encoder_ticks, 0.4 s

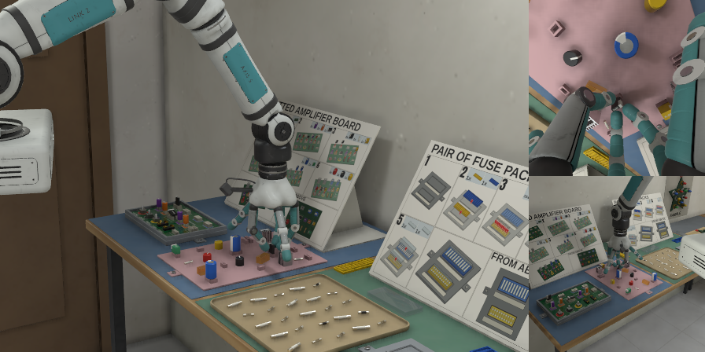R joints -19 57 89 0 33 0, 604 192 30, 0 0 -100, 95 32 0, 17, tips 0 -16 146, 111 -36 131, 10 13 147, -10 13 147, -112 -36 129. Torso joints 761. Base. Camera 214 -1444 650, 21 94 -27, 98 -22 0
1828,2702,3062,2049,2426,2053,17,0,-16,146,111,-36,131,10,13,147,-10,13,147,-112,-36,129,761,0,0,2048

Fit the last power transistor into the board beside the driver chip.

1828,2707,3057,2048,2426,2054,11,0,-13,147,113,-37,129,7,10,147,-7,10,147,-112,-36,130,761,0,0,2048
